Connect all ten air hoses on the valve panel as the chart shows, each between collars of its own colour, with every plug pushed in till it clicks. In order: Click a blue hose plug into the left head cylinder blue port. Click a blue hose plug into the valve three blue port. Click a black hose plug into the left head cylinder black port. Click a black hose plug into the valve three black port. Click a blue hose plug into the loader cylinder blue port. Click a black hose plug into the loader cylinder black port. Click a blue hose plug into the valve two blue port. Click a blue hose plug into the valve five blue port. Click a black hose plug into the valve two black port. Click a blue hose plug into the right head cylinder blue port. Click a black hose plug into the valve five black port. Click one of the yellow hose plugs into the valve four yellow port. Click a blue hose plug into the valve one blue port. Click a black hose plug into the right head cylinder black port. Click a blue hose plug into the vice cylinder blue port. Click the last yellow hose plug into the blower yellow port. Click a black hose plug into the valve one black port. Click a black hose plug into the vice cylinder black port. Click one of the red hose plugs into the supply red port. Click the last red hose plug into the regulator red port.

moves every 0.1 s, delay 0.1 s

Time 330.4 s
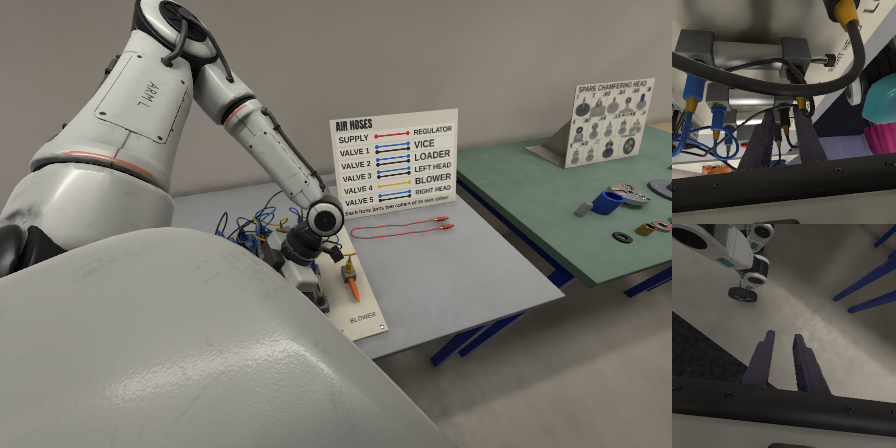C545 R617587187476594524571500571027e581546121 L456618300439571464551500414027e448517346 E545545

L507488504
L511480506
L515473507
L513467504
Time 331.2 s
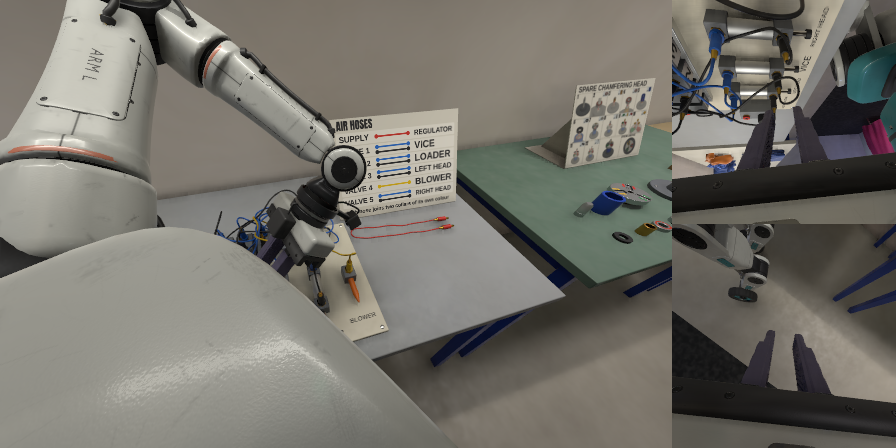C545 R617587187476594524571500571027e581546122 L463589301440572465551500414027e441505339 E545545

L501456491e489481486
L501458492
L501462492
L500472494
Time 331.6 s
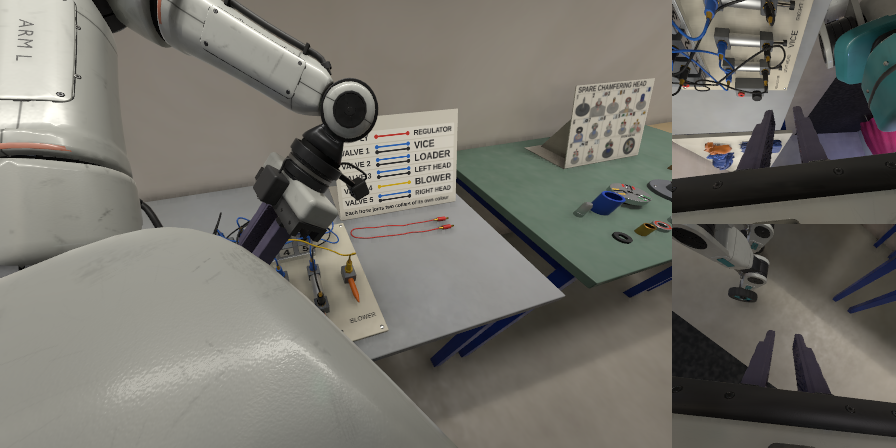C545 R617587187476594524571500571027e581546121 L464573298440572465551500414027e435498333 E545545

L500482497
L500491499
hold
hold
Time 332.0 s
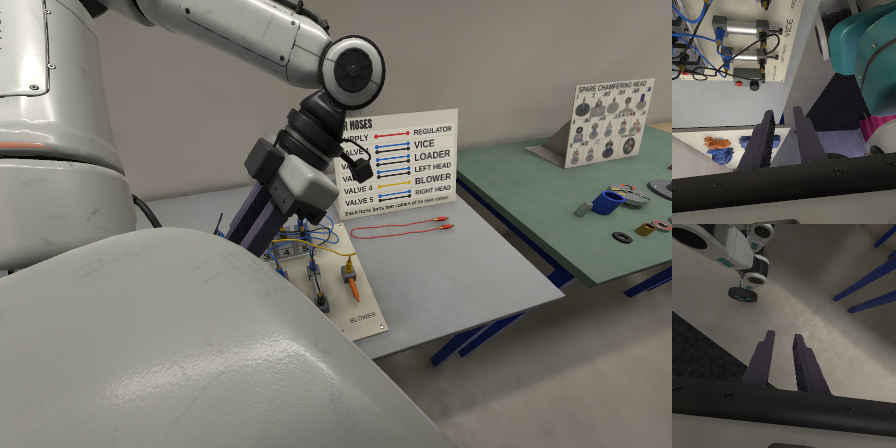C545 R617587187476594524571500571027e581546121 L464568297440571464551500414027e435496332 E545545

hold
B500500502
B500500507
B499500514
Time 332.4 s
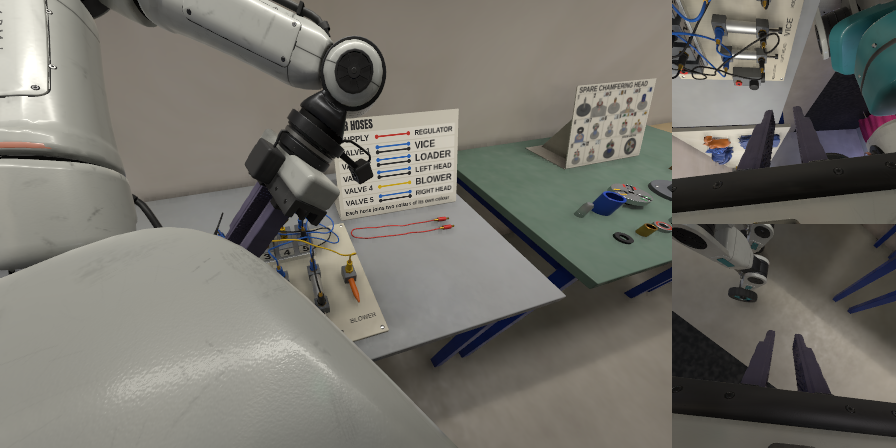C545 R617587187476594524571500570027e581546121 L464568297439571464551500414027e435496332 E545545

B499500522
B499500529
R500500501 B498500535
B498500541
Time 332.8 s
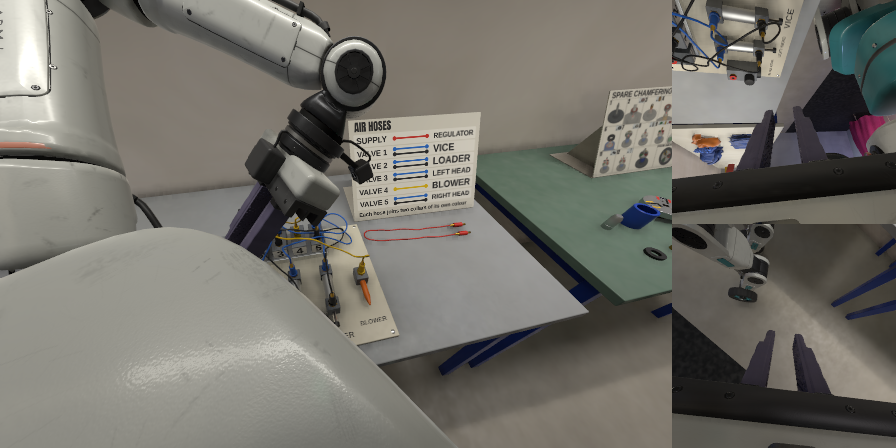C545 R617587187476594524571500570027e581546121 L464568297439571464551500414027e435496332 E545545

L499500499 B498500547
B497500553
R500500501 B497500558
B497500563
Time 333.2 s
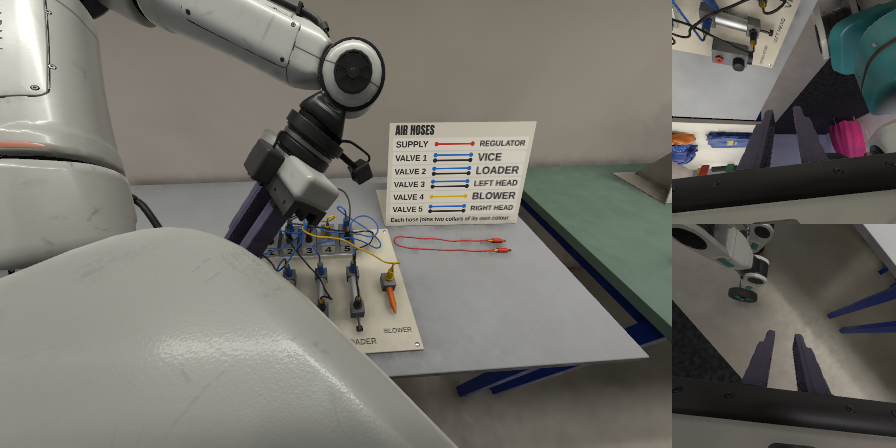C545 R617587188476594524571500571027e581546122 L464568296439571464551500414027e435496332 E545545

B497500567
B496499571
R500500500 B496499574
B496500577
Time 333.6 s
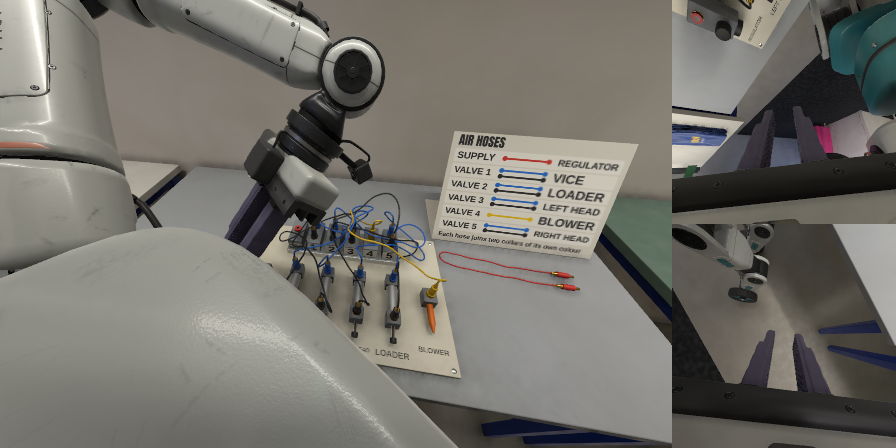C545 R617587188476594524571500571027e578546119 L464568296440571464551500414027e438496334 E545545

B497500579
B497500581
B496500581
B496500581
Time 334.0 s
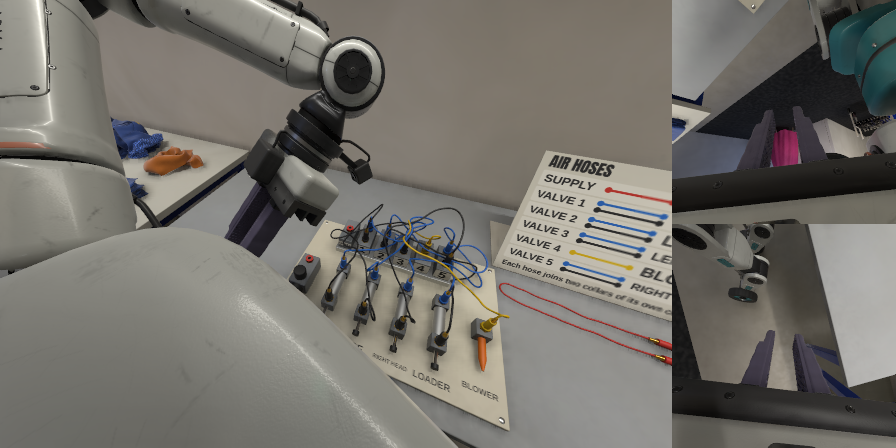C545 R617587188476594524571500571027e581545122 L464568296440571464551500414027e434496332 E545545

L499500500 B496499581
B496499580
B496500578
B496500575
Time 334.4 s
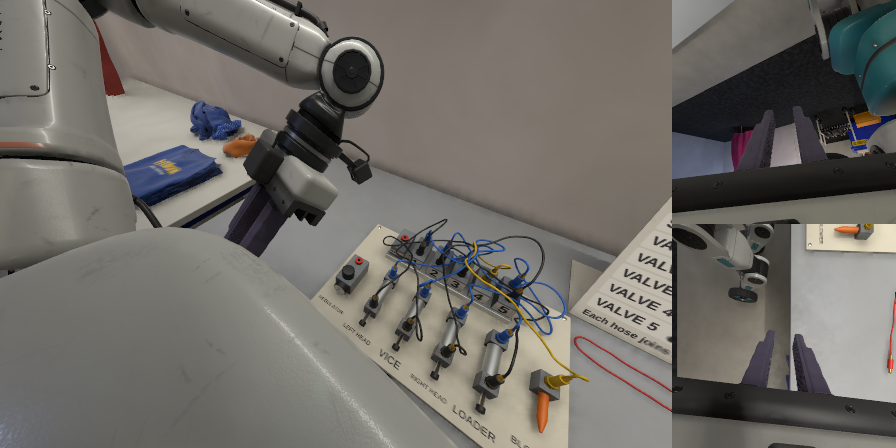C545 R617587188476594524571500571027e581546122 L464568296440571464551500414027e434496332 E545545

B497500572
B497500569
B497500566
B497500561
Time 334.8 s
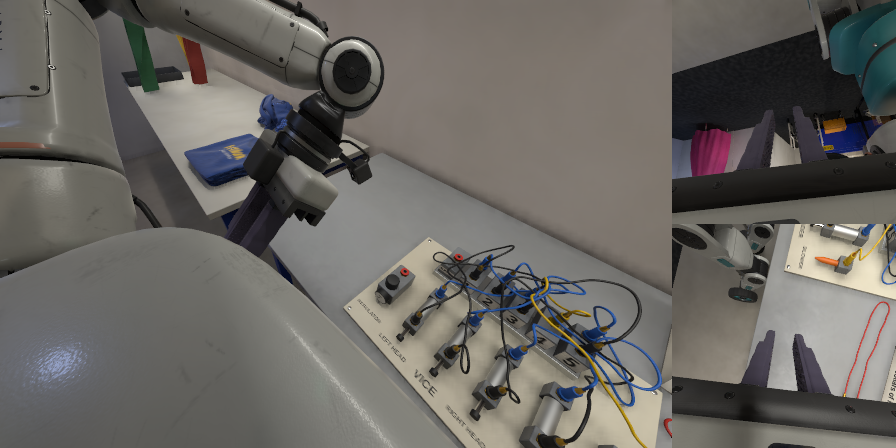C545 R617587188476594524571500571027e581545122 L464568296440571464551500414027e434496332 E545545

B497500556
B497500550
B498499544
R500500499 B498499538
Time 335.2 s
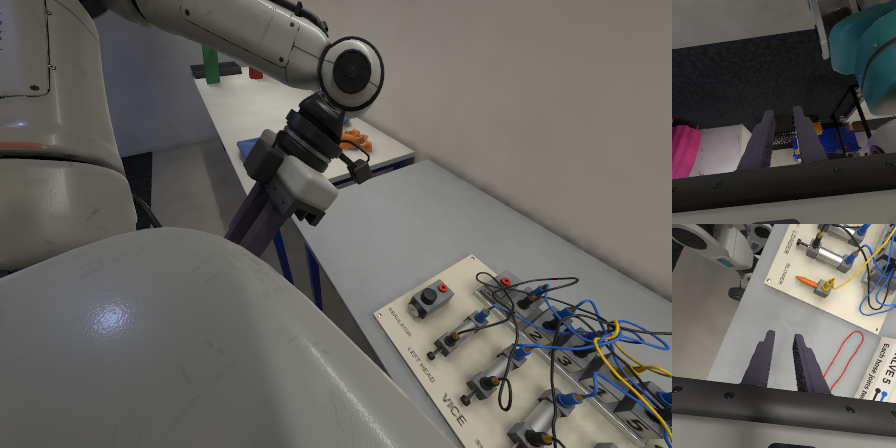C545 R617587188476594524571500571027e580546120 L464568296440571464551500414027e436496333 E545545

L501500500 B499500532
B499501525
B499500518
B499500512
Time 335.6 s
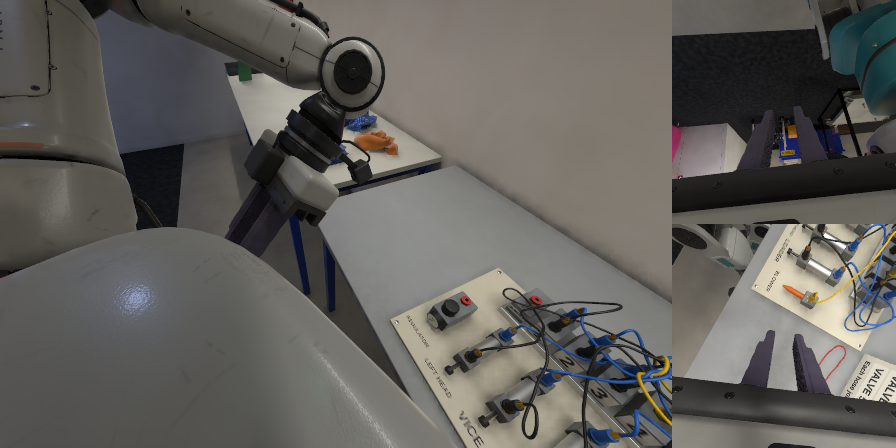C545 R617587188476594524571500571027e581546121 L464569296439571464551500414027e435496332 E545545

R500500499
R500500499 L501500500
hold
hold
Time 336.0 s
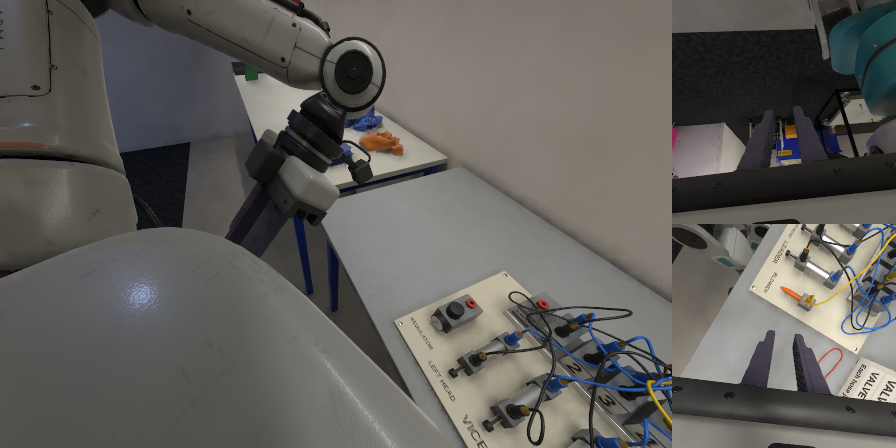C545 R617587187476594524571500571027e581546121 L464568296439571464551500414027e435496332 E545545

hold
hold
E493500
E474500
E444500
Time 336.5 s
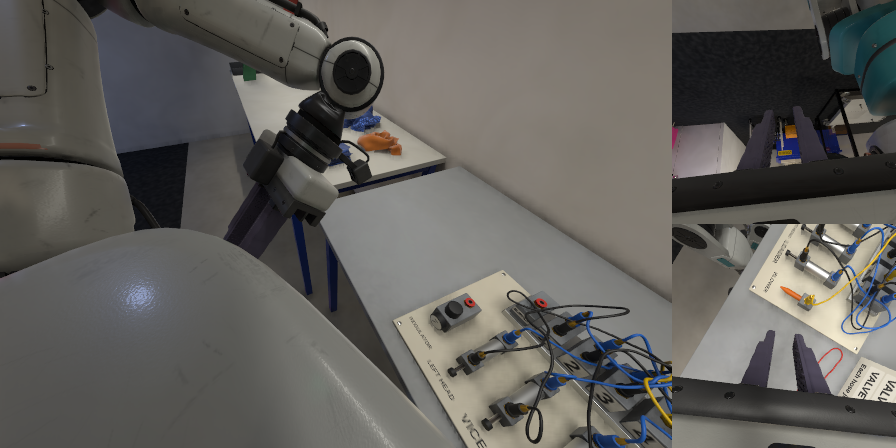C545 R618587191475594523568500573027e585546124 L462568295441571462554500416027e431496330 E543545

E412500
E384500
E363500
E352500
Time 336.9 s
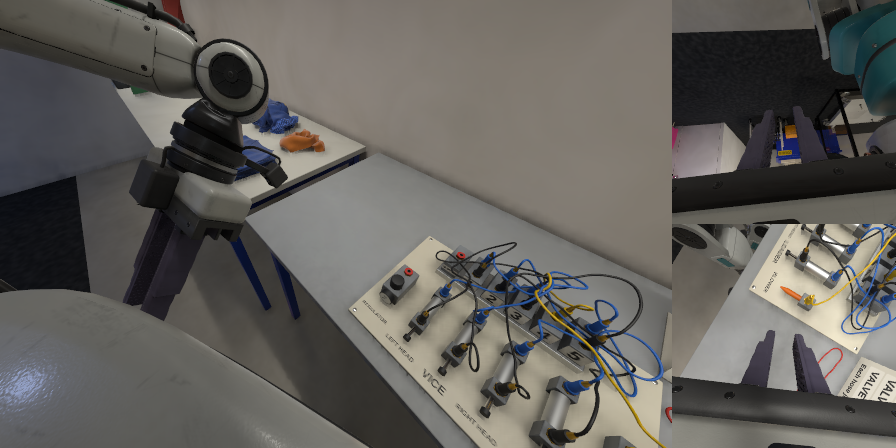C545 R623587258467594507521500598027e629546183 L436568266469571437590500456027e392496280 E512545

E351500
E362499
E382499
E411500
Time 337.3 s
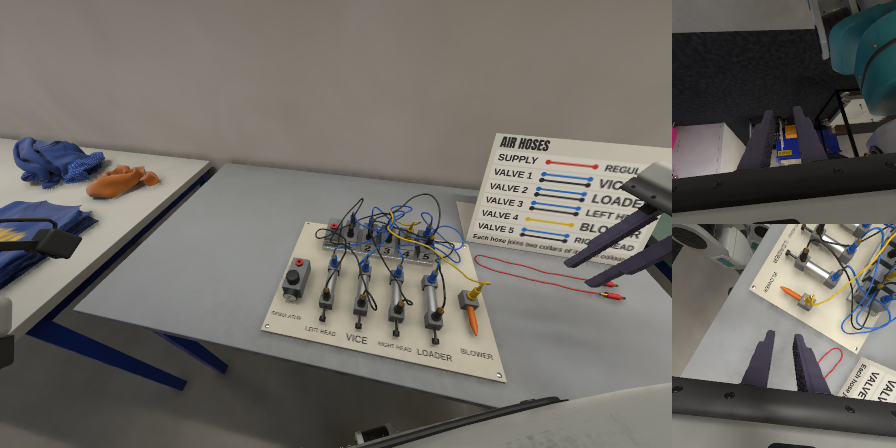C545 R593587317468594489468500595027e636546256 L428569228506571430600500508027e383496218 E481545

E445500
hold
hold
hold
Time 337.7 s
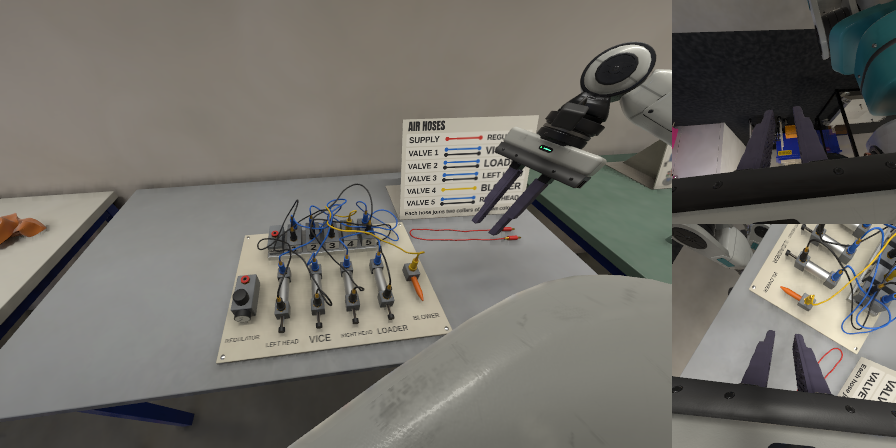C545 R575587333470594484451500587027e630546281 L430569215519571432596500527027e388496196 E470545

hold
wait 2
R502501502501495499500 L493503501504499502500
R505503504503490497500 L484506502510499505500
R509506506505482495500 L470510502517498509500
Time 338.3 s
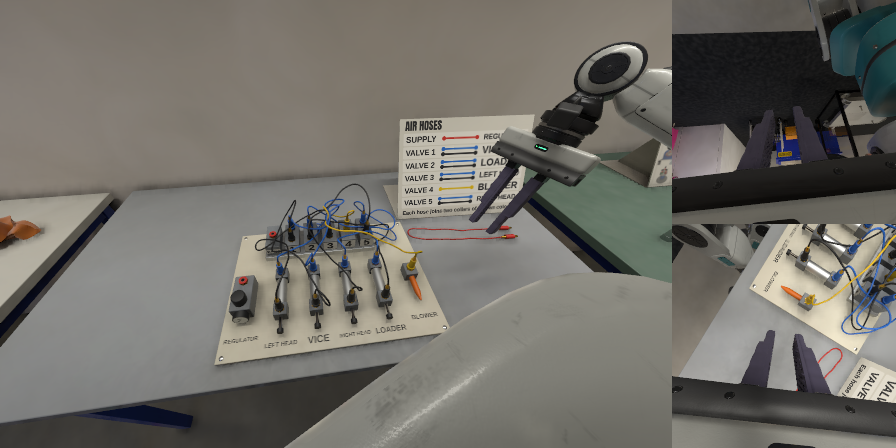C545 R576587334472595483446499584027e629545283 L428569215518575436596501528027e387498190 E470545

R512508508506477494500 L461513502521496511500
R510506506504482496500 L470511502516497508500
R506503504502490497500 L483507502509499505500
R504503504502494498500 L489504502505500504500
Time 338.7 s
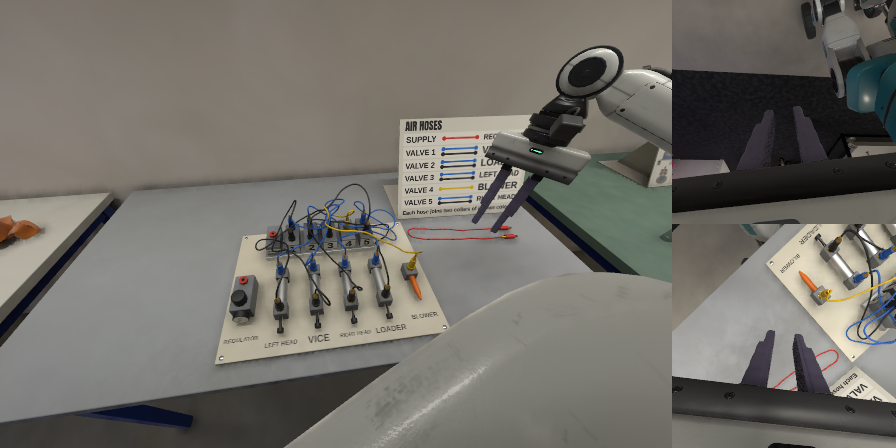C545 R580590337484597484424499565027e628544286 L414574216510591459594505533027e384513173 E470545

R503503503502494498500 L490503501504499503500
R503502502501494498500 L489503500505499503500
R503502502501494499500 L489503501505499503500
R504502502501494499500 L490504501505499503500
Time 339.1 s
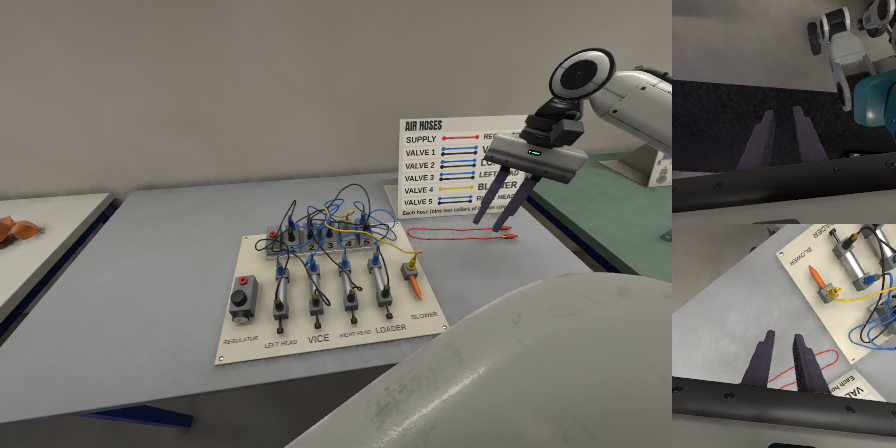C545 R582591338488598484418499558027e628544287 L409576216507594466593506535027e383520168 E470545

R504503502501495498500 L490504501505499503500
R503502503501495498500 L490503501505499503500e499519492
R503502503501494498500 L490503501505499503500e501515491
R504502503501494498500 L489503501505499503500e503511489
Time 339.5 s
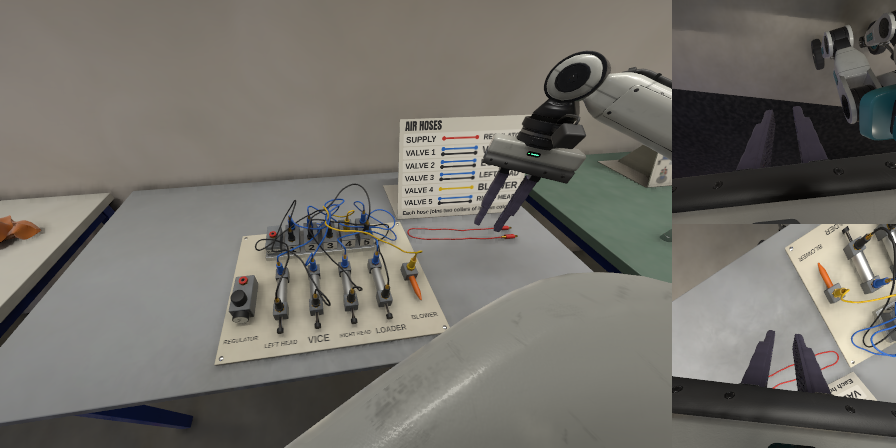C545 R583592339491598485414500551027e628543288 L405577217504596473593507537027e383529164 E470545

R504502502501494499500 L490503501505500502500e505507488
R503502502501494499500 L490503501505500502500e508500486
R504503502500495498500 L490503501505499503500e510495484
R504503503500495498500 L491504501505499502500e512491484
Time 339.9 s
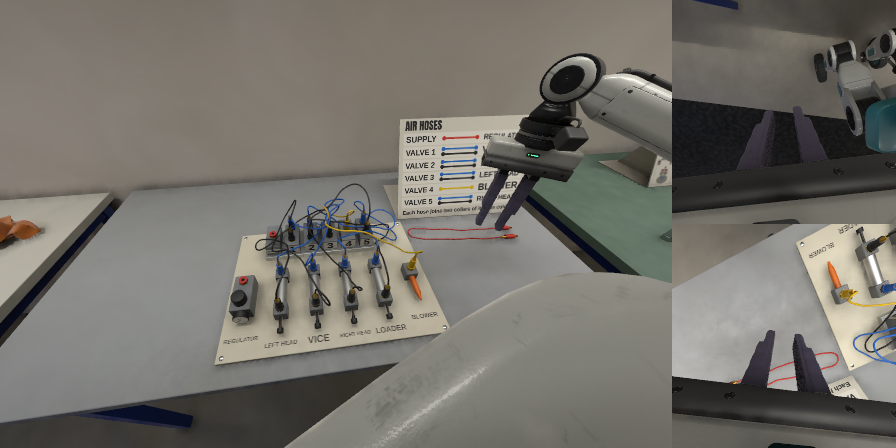C545 R585593340495599485410502543027e627543289 L401578217501598481592507539027e386530158 E470545

R503502503501494499500 L491504501505499502500e514488483
R503502502501494499500 L491503500505499502500e516486483
R503502502500495498500 L491503500505499502500e516487484
R503502503500495498500 L490503501505499502500e516487485
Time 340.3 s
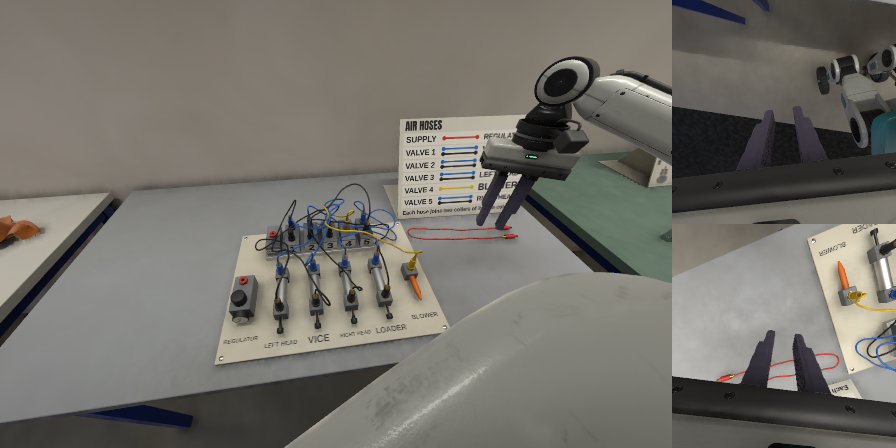C545 R586594341498599486406503535027e627543290 L397580218498599488591506540027e392525151 E470545

R503502503501494498500 L490503502505499502500e515489486
R504502502501494499500 L491502501505499502500e514493487
R504502502500494499500 L491502501506499503500e514496488
R504503503500495498500 L490503501506499503500
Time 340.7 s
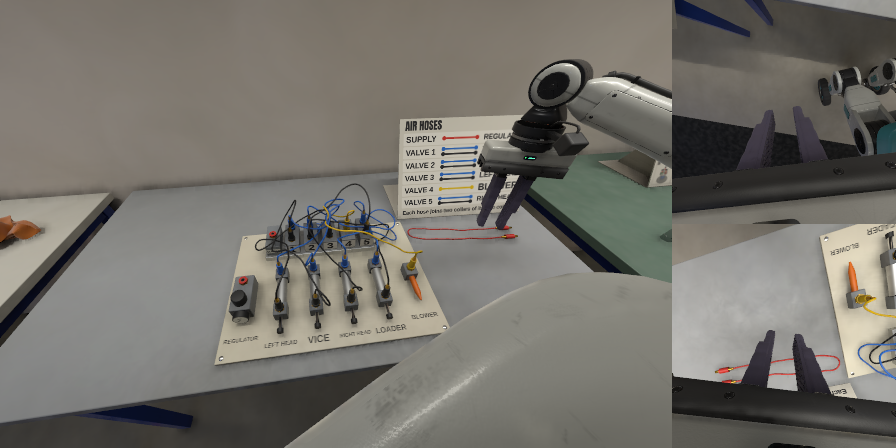C545 R588595343502599486404505527027e626543290 L393581218495600496590506542027e399521145 E470545

R504503504500493497500 L488504501507499502500
R511507508500482495500 L475508503514497504500
R518512513499471492500 L463511504521495507500
R521514516497466490500 L468509502520496507500
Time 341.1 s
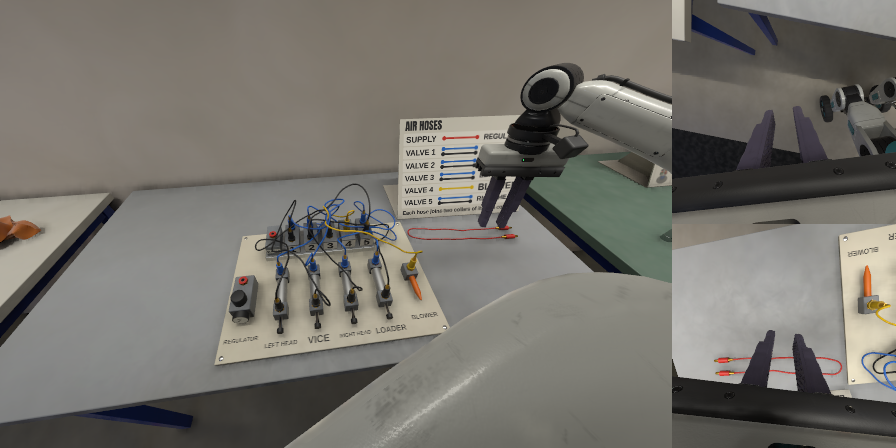C545 R593598346514598487401514499027e625542293 L381585219488598518588502548027e411521136 E470545

R522513517496465490500 L479506502514498505500
R522514516494466490500 L490503502507499503500
R522514516492467489500 L497500500
R521513516491467488500
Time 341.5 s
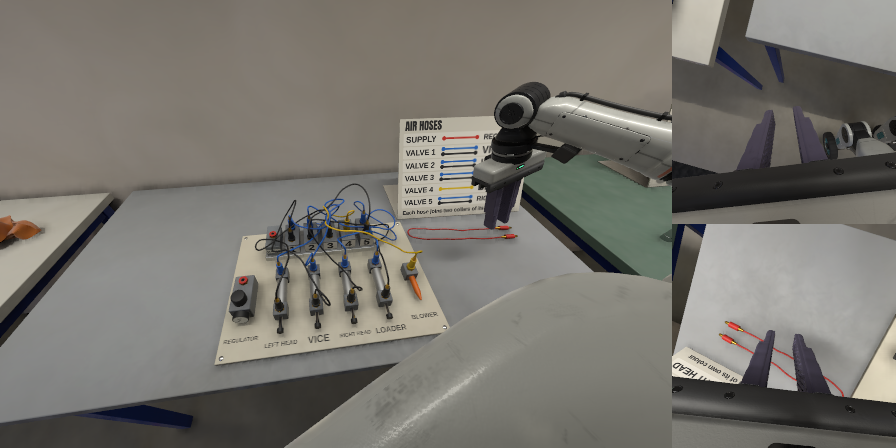C545 R602604353532594490415524453027e622542298 L376587220483594530587500549027e418523131 E470545

R521513516489467488500
R521513515487468488500
R520513515486470488500
R519512515485471488500
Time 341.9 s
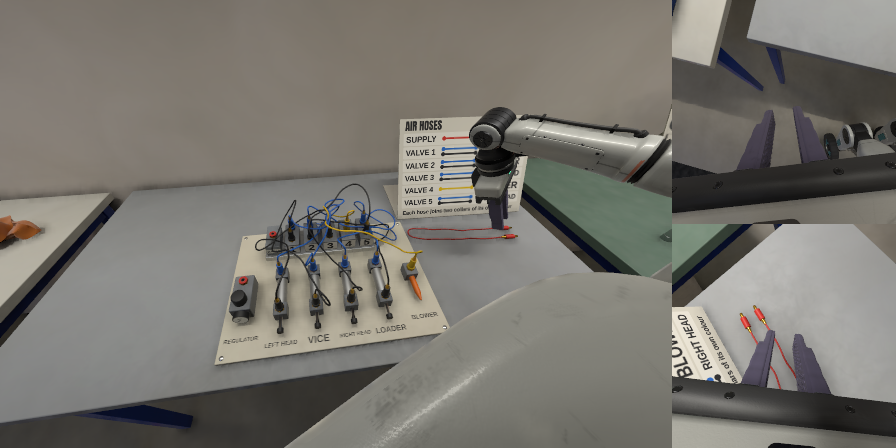C545 R611610360552585494453523415027e619543304 L376587220483594530587500549027e418523131 E470545

R518512514484472488500
R515512511485476489500
R511512508488482491500e493501510
R506510505492489494500
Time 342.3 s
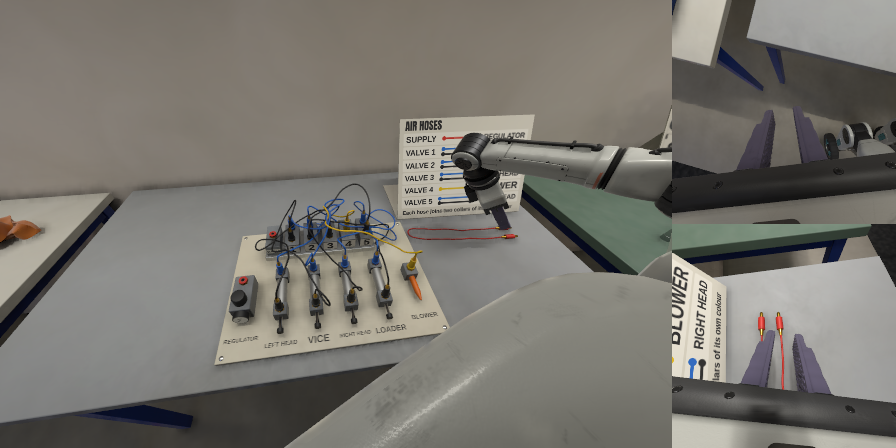C545 R619616365568574499492505400027e615545308 L376587220483594530587500549027e418522131 E470545

R502508503496494497500
hold
hold
hold
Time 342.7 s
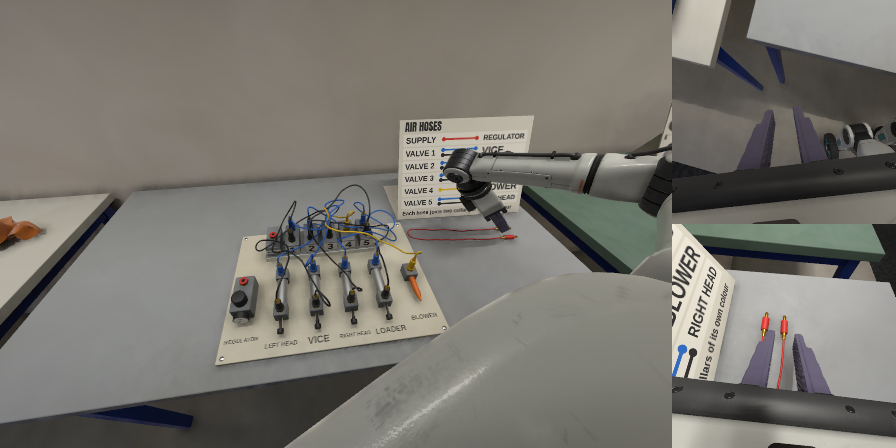C545 R620619366571571500501499400027e614546310 L376587220483594530587500549027e418523131 E470545

R506504500501499500500
R512508500501498500500
R517513499500497501500
R521516499500496501500
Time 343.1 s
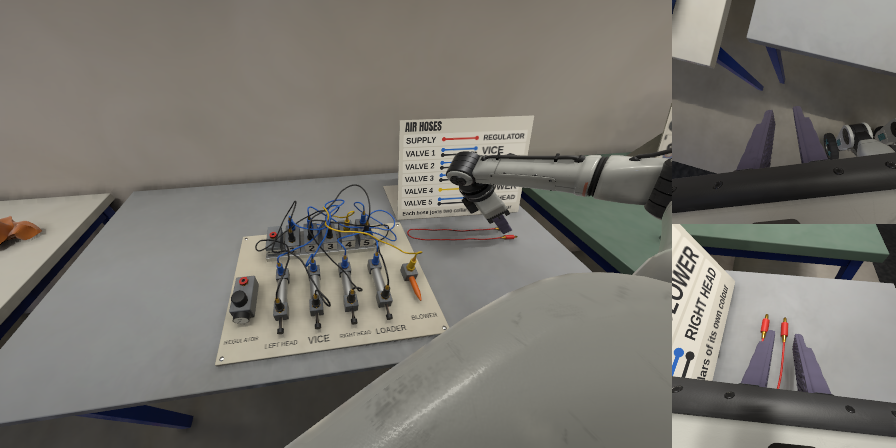C545 R623621366571571502503500400027e616545307 L376587220483594530587500549027e418523131 E470545

R520516500500496500500
R516515500
R510513500501499500500
R505511500
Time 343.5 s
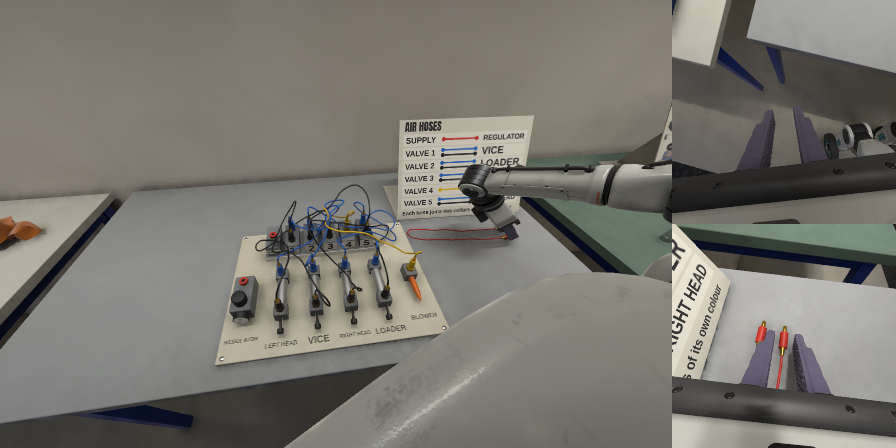C545 R632629366570571505507501400027e618546305 L376587220483594530587500549027e418523131 E470545

R502508500
R500506500
R500503500
hold
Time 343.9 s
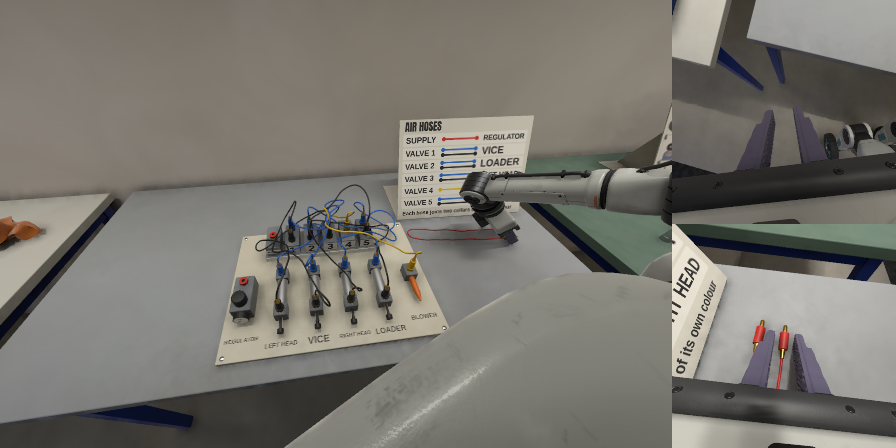C545 R632631366571571506507501400027e617546306 L376587220483594530587500549027e418523131 E470545

hold
R500502500500499501473
hold
hold
hold
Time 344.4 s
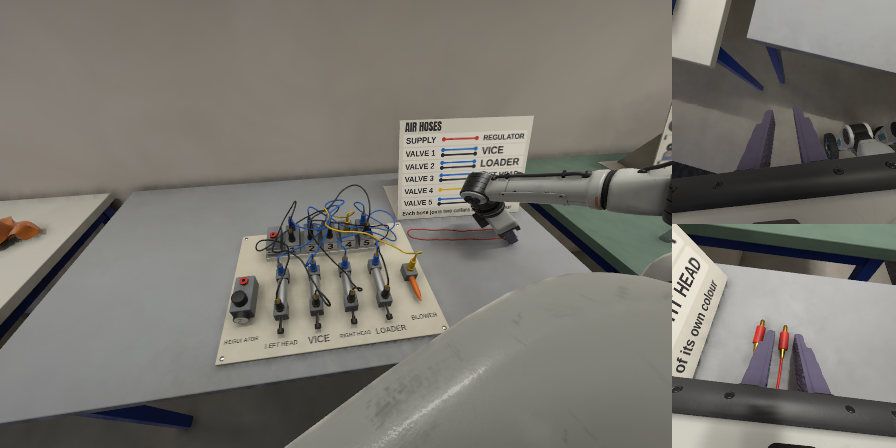C545 R632631366570571506508501400025e618546305 L376587220483594530587500549027e418523131 E470545

R500502502500500500500
hold
hold
hold
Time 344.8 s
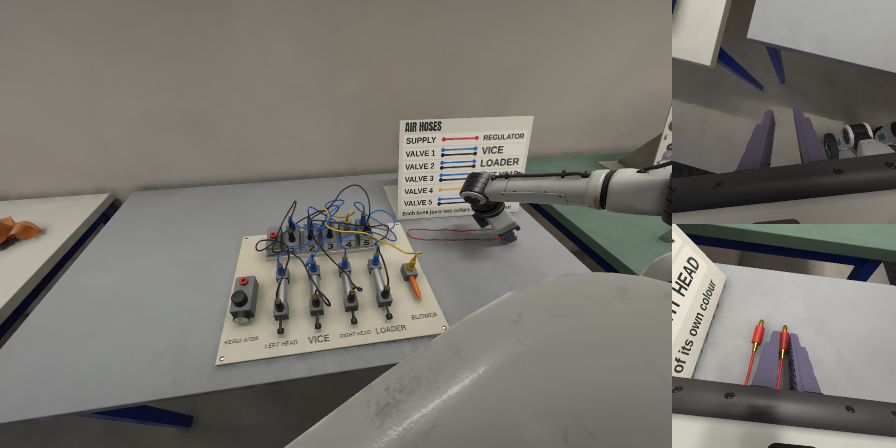C545 R632631366571571506508500400013e617546306 L376587220483594530587500549027e418523131 E470545

R500495501
R500487500501500501500
R497475498503501501500
R491466499505502502500
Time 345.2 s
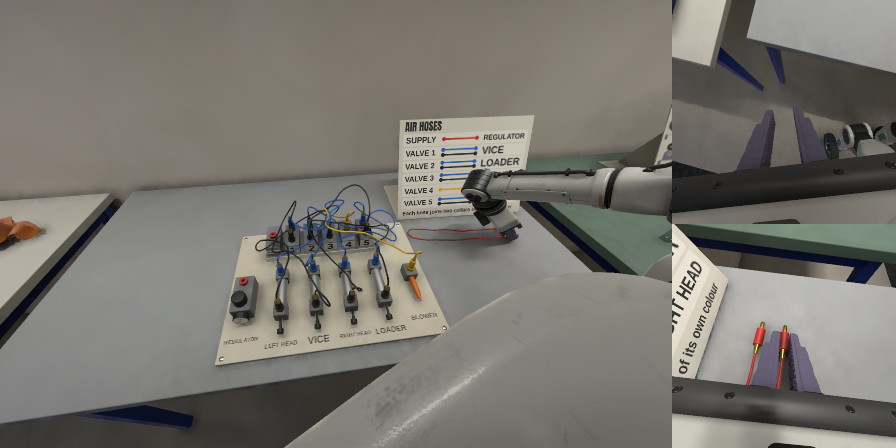C545 R632627365570571506508502400013e619545303 L376587220483594530587500549027e418523131 E470545

R483460499508504504500
R474458498511505506500e508498487
R465459497513507507500e505500491
R459461497515508508500e501500498
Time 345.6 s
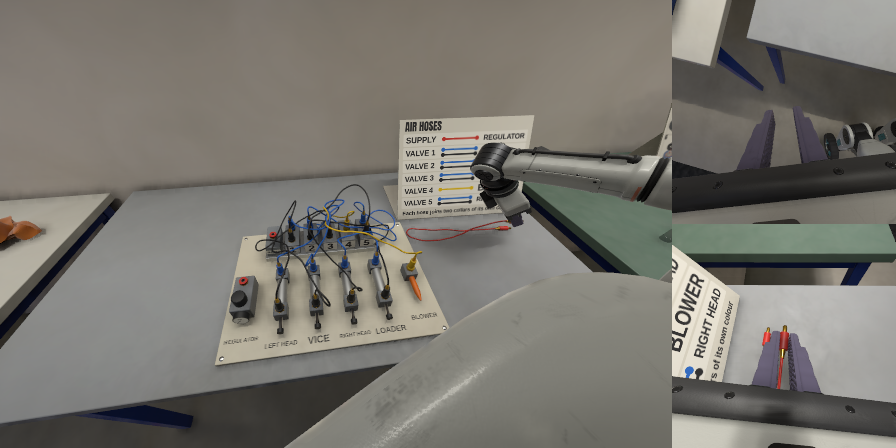C545 R622609365565575514501517401013e623542297 L376587220483594530587500550027e418523131 E470545

R453465497515508509500e497499504
R450470497514508509500
R446474496514508510500
R444478496514508511500
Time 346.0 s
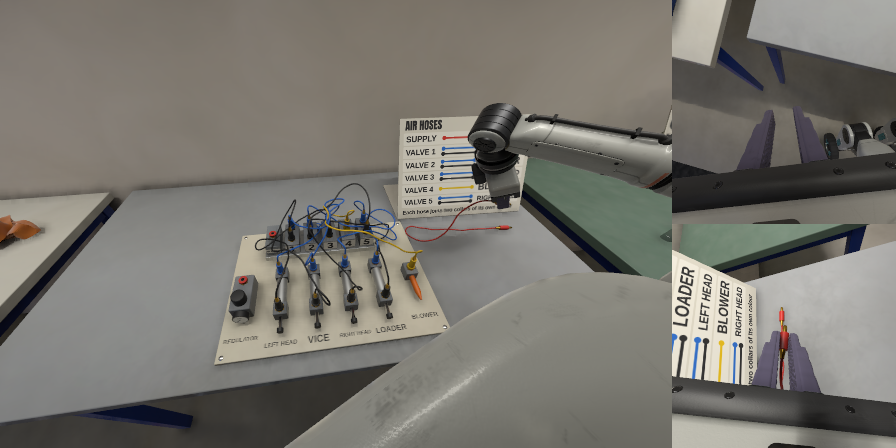C545 R601593364556579525486538409013e621542300 L376586220483594530587500550027e418523131 E470545

R442481497513508511500e482495525
R441484497512508511500e478491528 Le501496500
R440487496512508512500e475490528
R440489496512508512500e472489528
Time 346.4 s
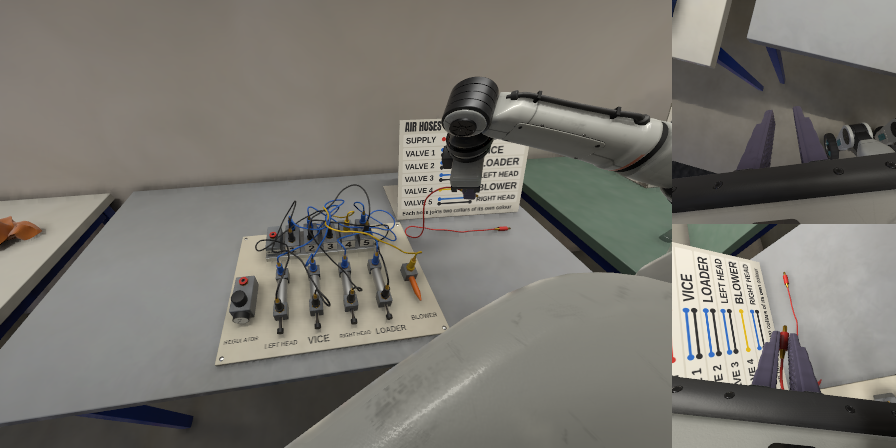C545 R576585362547581535468553421013e612539312 L376587220483594530587500549027e418522131 E470545

R440492496511508513500e470488527
R440493496510508513500e467487526
R439495496510508514500e463483524
R439497496510508514500e461475520
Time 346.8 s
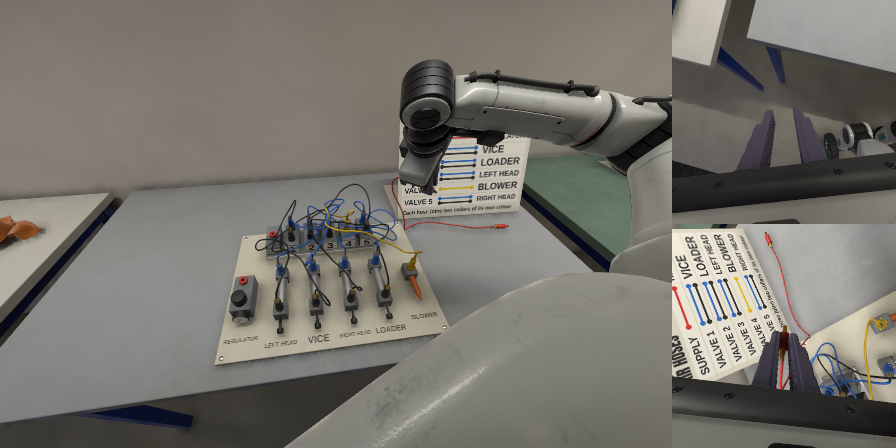C545 R549582360536582544448557436013e596532324 L376587220483594530587500550027e418522131 E470545

R439498496510508514500e460467515
R439499496509508515500e458475513
R439501496509508516500e458489513
R439504496508507516500e456495511
